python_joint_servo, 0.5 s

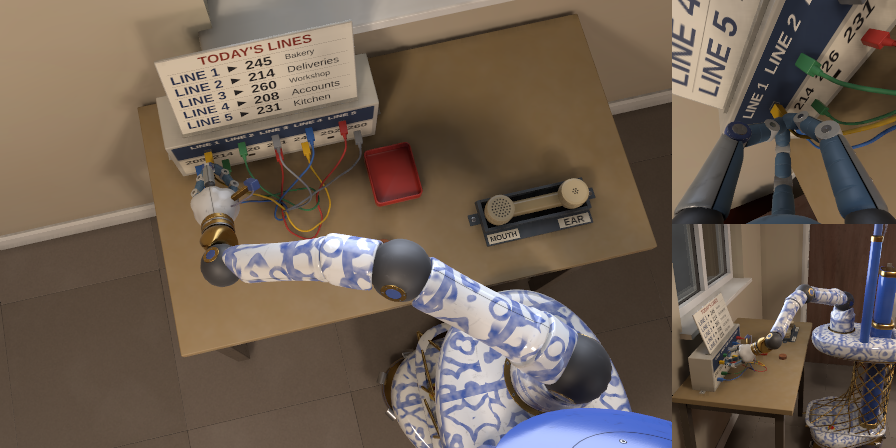R joints -48 66 26 59 82 -63 111, 581 528 125, 87 0 -49, -49 0 -87, 0, tips 0 -4 143, 7 1 145, -7 2 145. Torso joints 515. Base. Camera 76 387 1510, 24 -5 -97, -23 -97 -1
arm.servo_j([-0.835, 1.157, 0.455, 1.030, 1.439, -1.099, 1.933])
arm.gripper.move(0.000)
arm.move_thumb(0.000, -0.004, 0.143)
arm.move_index(0.007, 0.001, 0.145)
arm.move_middle(-0.007, 0.002, 0.145)
torso.move(0.515)
base.move(0.000, 0.000, 0.000)

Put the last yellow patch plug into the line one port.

arm.servo_j([-0.823, 1.177, 0.457, 0.977, 1.444, -1.082, 1.891])
arm.move_thumb(0.000, -0.006, 0.144)
arm.move_index(0.001, 0.000, 0.142)
arm.move_middle(-0.001, 0.001, 0.142)
